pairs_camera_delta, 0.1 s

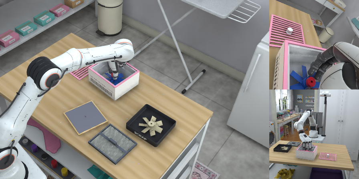R -108 -84 1820, -3 70 71, -23 -70 68, 30, tips 21 41 176, 34 92 178, 9 92 178, -14 57 94, -30 55 84. Base. Camera 1318, 6 -70 -71

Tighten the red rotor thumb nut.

position x=+0 y=+0 z=+1 rotation rx=+1.0 ry=-14.0 rz=-12.8 grip=-1 thumb thumb_x=+1 thumb_y=+1 thumb_z=+0 index index_x=+0 index_y=-1 index_z=+0 middle middle_x=+0 middle_y=-2 middle_z=-1 ring ring_x=+0 ring_y=+0 ring_z=+0 little little_x=+1 little_y=+0 little_z=-1
